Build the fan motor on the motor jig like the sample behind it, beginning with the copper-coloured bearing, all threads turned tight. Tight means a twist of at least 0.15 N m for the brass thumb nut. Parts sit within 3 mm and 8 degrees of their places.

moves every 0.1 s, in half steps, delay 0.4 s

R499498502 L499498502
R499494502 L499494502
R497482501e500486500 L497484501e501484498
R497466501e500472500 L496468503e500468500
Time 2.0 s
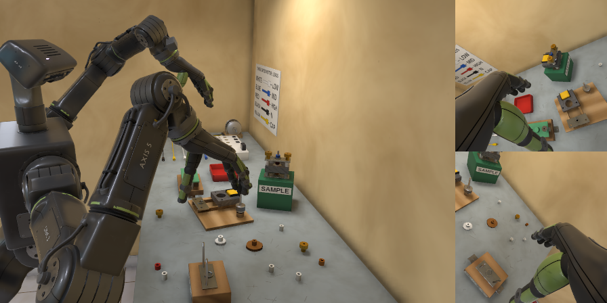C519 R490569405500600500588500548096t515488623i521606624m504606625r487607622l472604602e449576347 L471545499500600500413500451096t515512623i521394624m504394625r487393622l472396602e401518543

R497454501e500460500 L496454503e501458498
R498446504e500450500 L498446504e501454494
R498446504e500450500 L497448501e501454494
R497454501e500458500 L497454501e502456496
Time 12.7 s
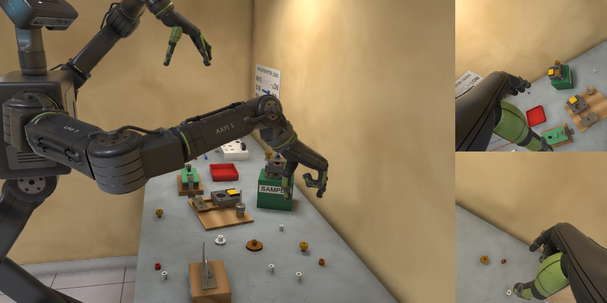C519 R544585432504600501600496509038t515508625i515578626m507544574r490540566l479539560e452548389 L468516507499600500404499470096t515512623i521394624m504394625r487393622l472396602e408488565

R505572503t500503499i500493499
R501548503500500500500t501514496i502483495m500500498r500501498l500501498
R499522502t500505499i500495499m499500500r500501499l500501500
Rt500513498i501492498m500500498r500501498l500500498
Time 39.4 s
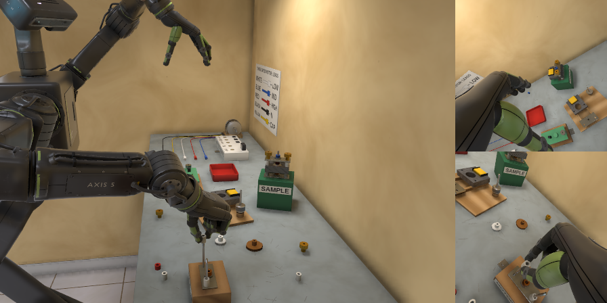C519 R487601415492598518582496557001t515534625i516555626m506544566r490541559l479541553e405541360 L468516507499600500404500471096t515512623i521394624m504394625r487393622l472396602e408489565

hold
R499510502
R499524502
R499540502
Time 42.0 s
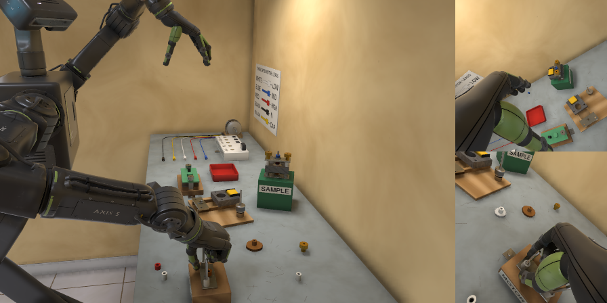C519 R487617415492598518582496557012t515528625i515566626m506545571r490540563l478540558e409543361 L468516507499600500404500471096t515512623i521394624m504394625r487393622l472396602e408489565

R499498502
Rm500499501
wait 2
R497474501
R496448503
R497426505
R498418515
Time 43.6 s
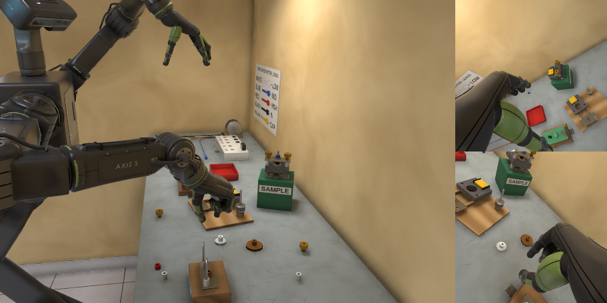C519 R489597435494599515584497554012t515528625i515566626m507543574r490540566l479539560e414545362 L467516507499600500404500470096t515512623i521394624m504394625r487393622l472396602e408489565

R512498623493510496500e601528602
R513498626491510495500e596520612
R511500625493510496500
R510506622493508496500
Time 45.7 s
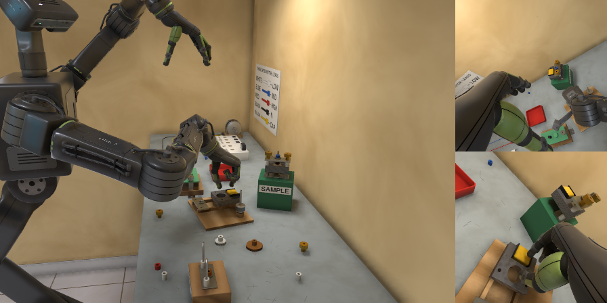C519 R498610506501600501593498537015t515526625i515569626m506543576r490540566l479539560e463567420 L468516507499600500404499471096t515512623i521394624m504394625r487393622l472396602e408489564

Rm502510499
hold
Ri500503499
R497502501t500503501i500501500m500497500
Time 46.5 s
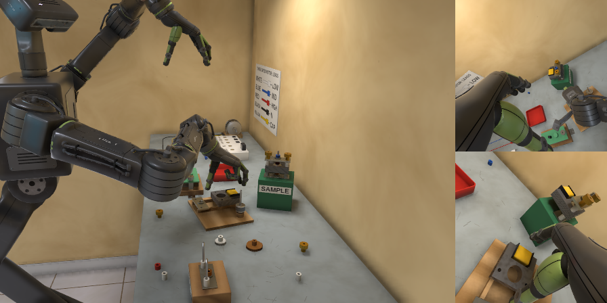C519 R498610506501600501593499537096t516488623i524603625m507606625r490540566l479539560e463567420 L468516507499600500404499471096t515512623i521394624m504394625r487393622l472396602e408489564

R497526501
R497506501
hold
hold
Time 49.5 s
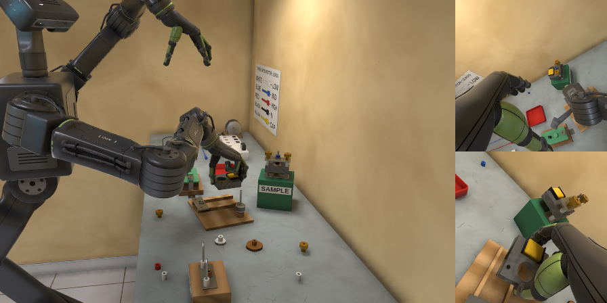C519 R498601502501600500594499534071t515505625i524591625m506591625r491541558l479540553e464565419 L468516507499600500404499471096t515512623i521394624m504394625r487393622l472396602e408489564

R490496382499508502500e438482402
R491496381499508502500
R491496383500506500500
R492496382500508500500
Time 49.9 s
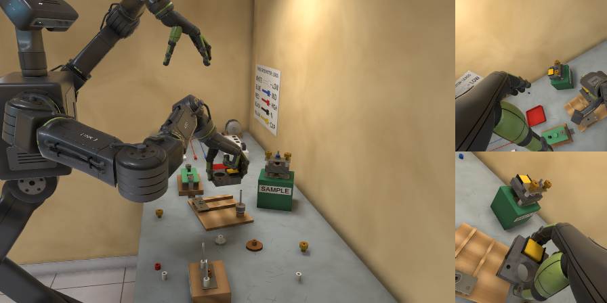C519 R497592479501600500595498530071t515505625i524591625m506591625r490542556l478542551e458558400 L468516506499600500404499471096t515512623i521394624m504394625r487393622l472396602e408489565

R491496383500508500500
R491494381500508500500
R491496381498506499500
R492498382498506499500
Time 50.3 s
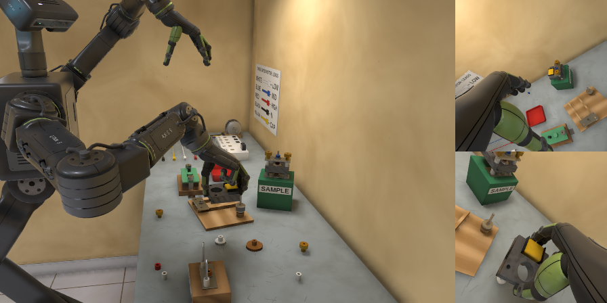C519 R495593453501600500597499525071t515505625i524591625m506591625r490543556l478542550e442554379 L468516506499600500404499470096t515512623i521394624m504394625r487393622l472396602e408489565

R493500389500504500500
R493510409500504500500
R494522440
R497522473
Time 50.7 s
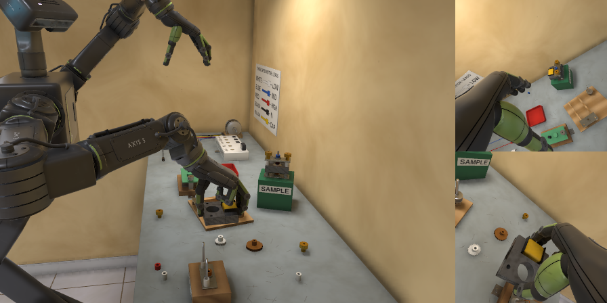C519 R494593427501600500598499519071t515505625i524591625m506591625r490543556l478542550e422548365 L468516506499600500404499471096t515512623i521394624m504394625r487393622l472396602e408489565

R498508492
hold
Rt501540493m500479497
hold
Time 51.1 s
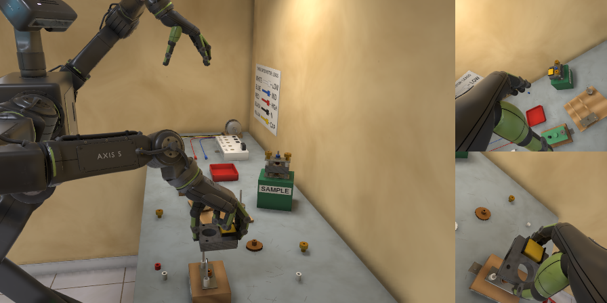C519 R493597410501600500598499517071t515505625i523591625m506591625r490543556l478542550e408542360 L467516506499600500404500471096t515512623i521394624m504394625r487393622l472396602e408489565

hold
R496496498504500497500
R497498496506500497500
R496500498
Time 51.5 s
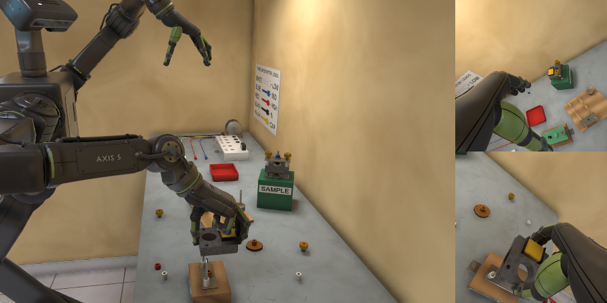C519 R493598409501600500598499517071t515505625i524591625m506591625r490543556l478542550e407542360 L468516507499600500404499470096t515512623i521394624m504394625r487393622l472396602e408489565

R496504503
R496506503
R496506503
R497504501
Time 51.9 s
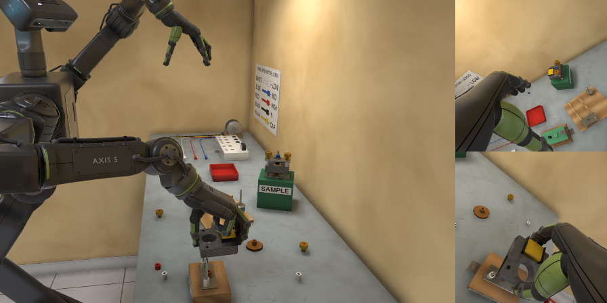C519 R493598409502600502598497517071t514505625i524591625m506591625r490543556l478542550e406541360 L468516506499600500404499471096t515512623i521394624m504394625r487393622l472396602e408489565

R496506503
hold
hold
Rt504540493i498479499
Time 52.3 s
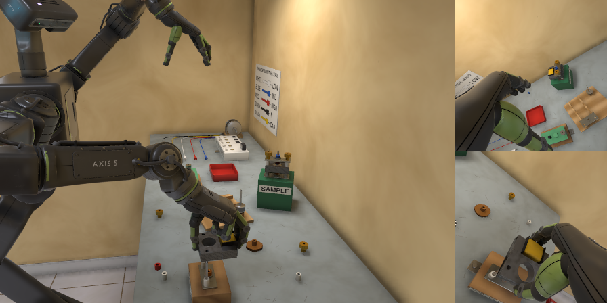C519 R493601409502600502598497517071t514505625i524591625m506591625r490543556l478542550e406541360 L468516507499600500404499471096t515512623i521394624m504394625r487393622l472396602e408489565

hold
R497494501
R497498501498502499500
R499504502496504498500
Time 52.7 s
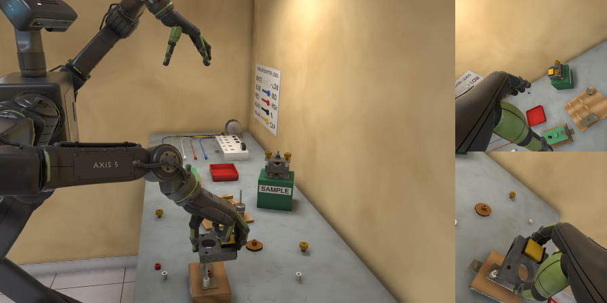C519 R493602409502600502598498517071t514505625i524591625m507591625r490543556l478542550e406541360 L468516507499600500404499470096t515512623i521394624m504394625r487393622l472396602e408489565

R498510504
R496514503498500499500
R497522501
R497528501
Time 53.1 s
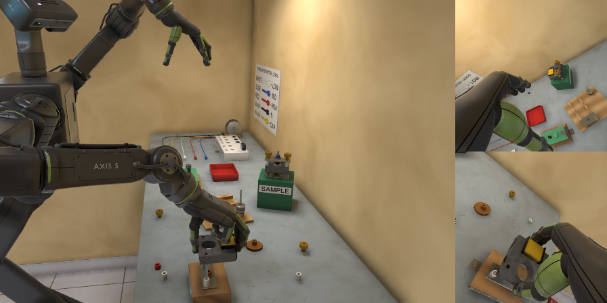C519 R493602409502600502599497516071t516504625i523591625m506591625r490543556l478542550e406541360 L467516507499600500404499471096t515512623i521394624m504394625r487393622l472396602e408489565

R497528501
R497524501
R497516501
R497510501
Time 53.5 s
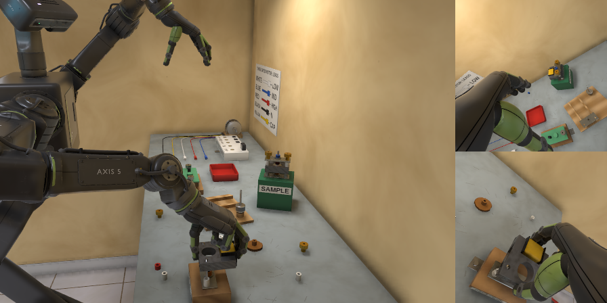C519 R493607409503600500599497516071t516504625i523591625m506591625r490543556l478542550e407542360 L468516506499600500404499471096t515512623i521394624m504394625r487393622l472396602e408489565

hold
hold
Rt501540493
hold
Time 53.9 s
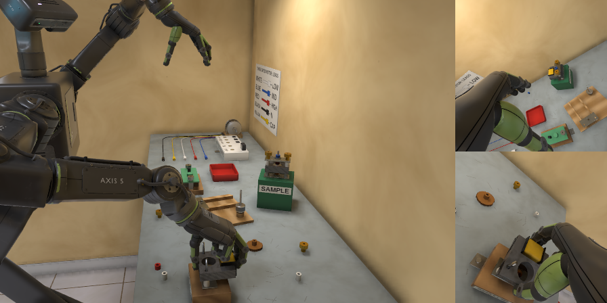C519 R493613409503600500599497516071t516504625i523591625m506591625r490543556l478542550e409543361 L468516506499600500404499471096t515512623i521394624m504394625r487393622l472396602e408489565

R497504501500500500500t500531496i499484500m500484498
Rt500511500i500495500m500495500
Rt500499500i500501500m500501500
Rt500497500i500503500m500503500
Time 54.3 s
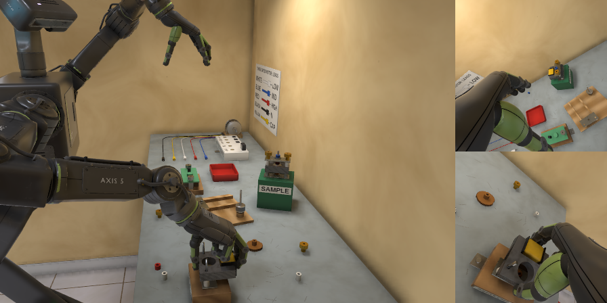C519 R493613409502600500599497516071t515504625i523591625m506591625r490543556l478542550e409543361 L467516507499600500404500471096t515512623i521394624m504394625r487393622l472396602e408489565

Rt500496500i500505500m500505500
Rt500488499i500511500m500512500r500498504l500498504
Rt500490500i500507500m500508500r500499504l500499503
Rt500494500m500504500r500498507l501498506
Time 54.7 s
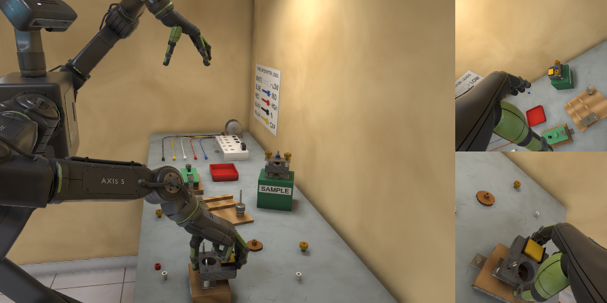C519 R493613409502600500599498516075t515502624i523592625m506593625r490543556l478542550e409543361 L468516507499600500404499471096t515512623i521394624m504394625r487393622l472396602e408489565

R496494503i500498500l501499502
R497478501t500502501i501503499r500500504l501498503
R497462501r500500502l501499503
R496458500i501502499r500500502
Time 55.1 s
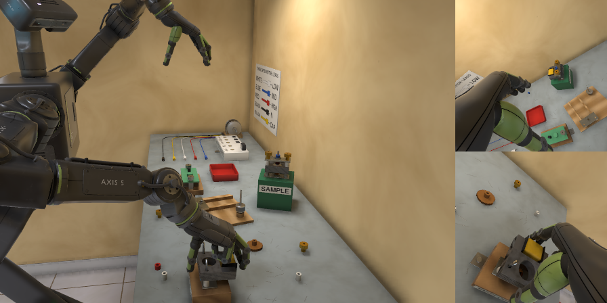C519 R493614409502600500599498516096t515490624i523601626m506602626r490542559l478541553e409543361 L467516506499600500404500471096t515512623i521394624m504394625r487393622l472396602e408489565

R496466503l500500502
R496480503r500500502
Ri500503499
hold
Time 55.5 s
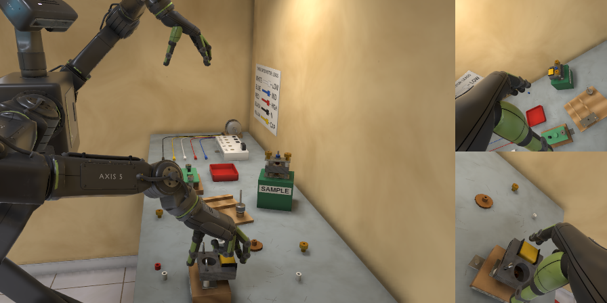C519 R493609409503600500599497516093t515492624i524600626m506602626r490541564l479539558e408542361 L468516506499600500404499471096t515512623i521394624m504394625r487393622l472396602e408489565

hold
L485484540500494500500
L473470579500486500500
L466454602498484499500
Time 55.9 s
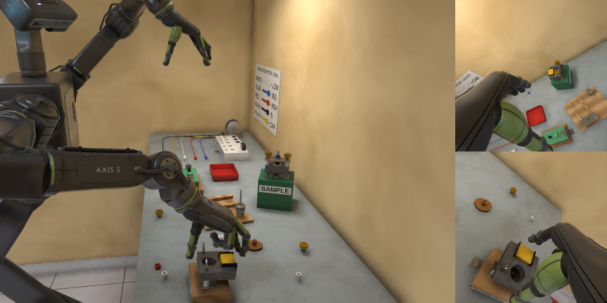C519 R493606409502600500599498516092t515492624i524597627m506602626r490541566l479539559e407541360 L468516507499600500404500471096t515512623i521394624m504394625r487393622l472396602e408489565

L467446601500484500500
L476444573500488500500e459480521
L485450540502492501500e461470497
L492468514e475478491
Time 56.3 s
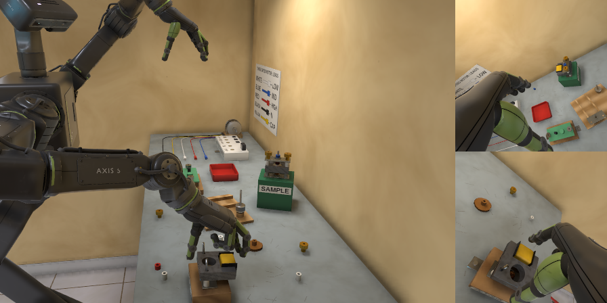C519 R493606409502600501599498516092t515492624i524597627m506602626r490541566l479539559e407541360 L464512517499600500407499464096t515512623i521394624m504394625r487393622l472396602e405489570

L496488503
hold
hold
hold
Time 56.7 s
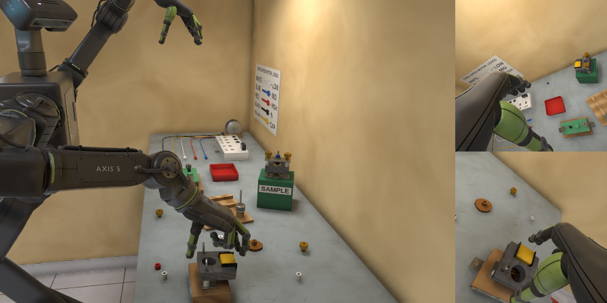C519 R493606409502600500599498516092t515492624i524597627m506602626r490541566l479539559e407541360 L460501531499600500410499457096t515512623i521394624m504394625r487393622l472396602e396485576

hold
L495498502
L494498503
L494496503
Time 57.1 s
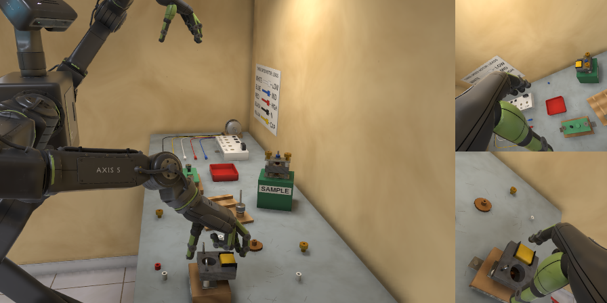C519 R493606409502600500599498516092t515492624i524597627m506602626r490541566l479539559e407541360 L460501531499600500410499457096t515512623i521394624m504394625r487393622l472396602e395484576

hold
L496498503
hold
Rm500499500
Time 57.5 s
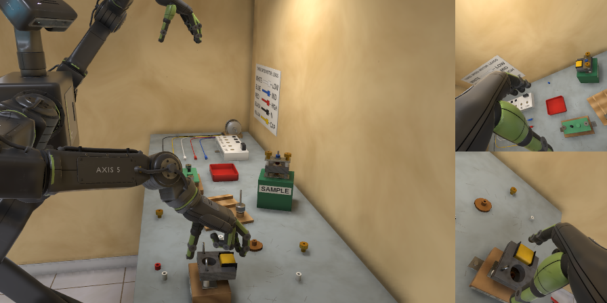C519 R493606409502600501599498516092t515492624i524597627m506602626r490541566l479539559e407541360 L460501531499600500410499457096t515512623i521394624m504394625r487393622l472396602e395484576

Rt500499500i498505499m499490500
Rt500497499i495507498m498465489
Rt500496499i493507497m499448467
Ri494504498m501455454
Rm502477461
Rt500499500
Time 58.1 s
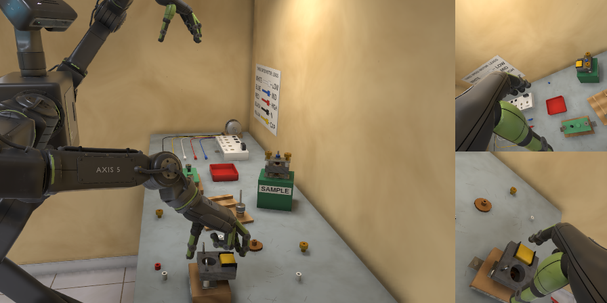C519 R493606409502600500599498516091t515492624i523598627m506599626r490541566l479539559e407541360 L460501531499600500410499457096t515512623i521394624m504394625r487393622l472396602e394484576

Rm500499492
Rm500500498
R499484506t500510501i499490500
R502452517t500511501i499488500
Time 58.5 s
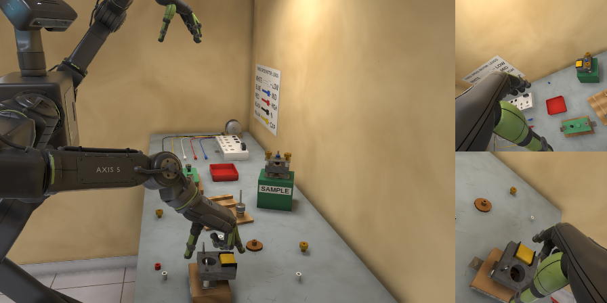C519 R493606409502600500599498516070t515488623i516602625m506545582r490541566l479539559e407541360 L460501531499600500410499457096t515512623i521394624m504394625r487393622l472396602e394484576

R506434540t500515501i500488500
R512440573t500513500i500489500
R517462601500498500500t500513500i500487500
R521480615t500513500i500487500
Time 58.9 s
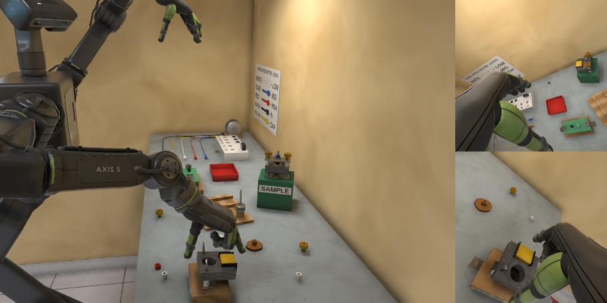C519 R493605409502600500599497516067t515490624i515601625m506544574r490541566l479539559e407541360 L460501531499600500410499457096t515512623i521394624m504394625r487393622l472396602e394484576

R521492615t500512500i500488500e599534548
R520496616498498499500t500510500i500488500
R520496616499498497500t500509500i500489500
R518498617t500509500i500495500
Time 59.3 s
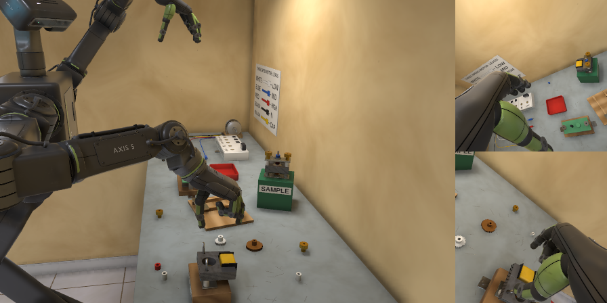C519 R496593423503600501599497516041t515508624i515584625m506544575r490541566l479539559e417546363 L459501531499600500410499457096t515512623i521394624m504394625r487393622l472396602e394484576

R519496615t500500499i500497500
R519498614499498497500t501511497i502486496m500500498r500500498l500501499
R519504614t500502500i500499500m499500500r500499500l500500501
R518512608t501513498i502489497m500500498r500500499l500500499e556510593
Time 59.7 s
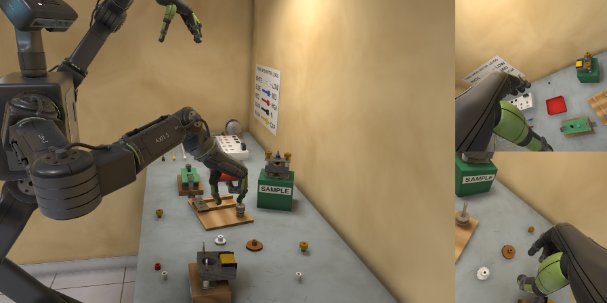C519 R501593448503600500598497517020t515521624i515569625m506544575r490541566l479539559e438553376 L460501531499600500410499457096t515512623i521394624m504394625r487393622l472396602e394484576

R515520593t499497502i499507502m500500501r500500501l500500501
R508530559t500504499i500497499m501500500r500500499
R501534528t499496501i498507502m500500501r500500501
R497520510i499504501
